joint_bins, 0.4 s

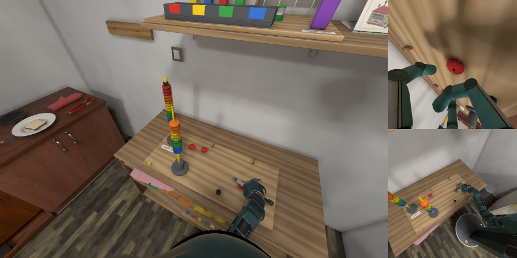R joints 21 -1 97 13 -33 -155, 531 -84 57, 55 30 -78, -70 67 -24, 64, tips 0 -43 144, -19 -11 99, -48 28 153. Torso joints 713. Base. Head 23 45. Camera 105 32 831, 65 28 -70, 40 -92 0

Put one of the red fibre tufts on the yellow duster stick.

129 128 121 128 136 128 110 128 128 128 128 128 128 128 128 128 128 128 128 128 128 128
